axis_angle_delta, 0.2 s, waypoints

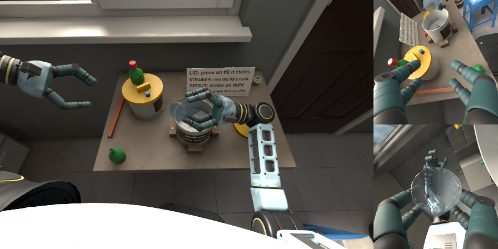R 396 72 211, -24 94 23, -53 7 -85, 41, tips 19 -28 130, 19 29 131, -19 30 131, -19 -28 131. L 368 354 233, 32 -68 -66, -91 -4 -40, 50, tips 19 33 131, 19 -33 131, -19 -33 131, -19 33 131. Base. Camera 119 17 579, 51 11 -85, 21 -98 0

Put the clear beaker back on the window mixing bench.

right position: -0.2 0.1 -0.2; rotation: -0.44 -0.90 0.00 2.5; gripper: 2.6; thumb: 0.0 1.3 -0.3; index: 0.0 -2.1 -0.6; middle: 0.0 -2.1 -0.6; ring: 0.0 1.9 -0.6
left position: 0.0 0.0 0.0; rotation: 0.70 -0.71 -0.04 0.1; gripper: 5.0; thumb: 0.0 0.0 0.0; index: 0.0 0.0 0.0; middle: 0.0 0.0 0.0; ring: 0.0 0.0 0.0
